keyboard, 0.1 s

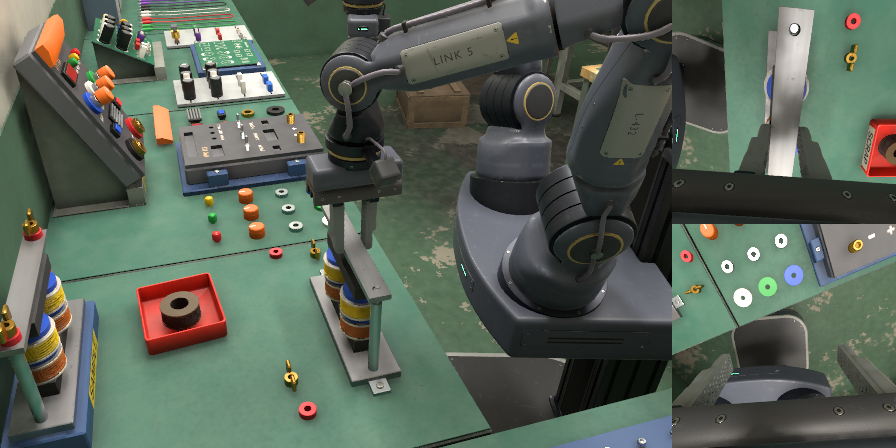R 44 370 1017, 0 100 0, 2 0 100, 110. L 22 454 658, 0 100 0, -96 0 -27, 27. Base. Camera 604, 0 55 84, 100 0 0

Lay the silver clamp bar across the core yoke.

L> f3 x27
